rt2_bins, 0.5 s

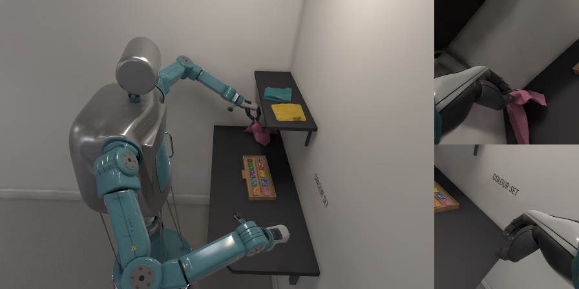R 541 -284 163, 4 29 -96, 94 31 13, 30, tips 15 24 125, 21 69 125, 4 69 125. L 559 505 139, 33 -1 -94, -94 5 -33, 0, tips 17 -43 123, 22 -56 125, 5 -47 121. Base. Camera 345 -793 961, 0 79 -61, 100 2 3

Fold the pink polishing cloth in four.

0 128 128 128 128 128 128 174 128 128 128 128 128 128 128 128 128 110 99 161 127 121 113 253 128 128 128 128 128 128 128 128 128 128 128 128
